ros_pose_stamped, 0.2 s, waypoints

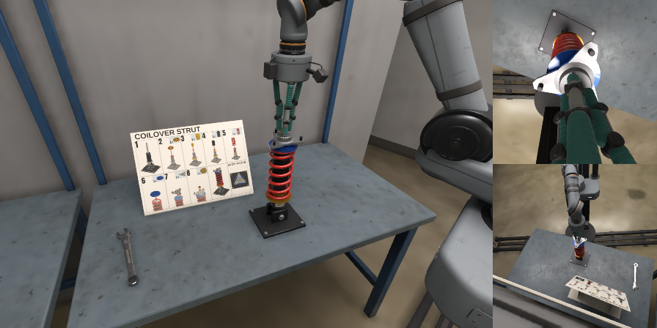R 592 -3 356, 2 0 -100, 73 -68 1, 18. Base. Camera 156 535 646, 64 -57 -52, -67 -74 0
pose: {position: {x: 0.5916, y: -0.0029, z: 0.3558}, orientation: {x: 0.917, y: 0.399, z: 0.007, w: 0.003}}
gripper: {position: 0.0178}
base: {forward: 0.0000, left: 0.0000, turn_left: 0.000}

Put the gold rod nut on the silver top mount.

pose: {position: {x: 0.5916, y: -0.0030, z: 0.3540}, orientation: {x: 0.986, y: 0.165, z: 0.008, w: 0.001}}
gripper: {position: 0.0138}
base: {forward: 0.0000, left: -0.0001, turn_left: 0.000}
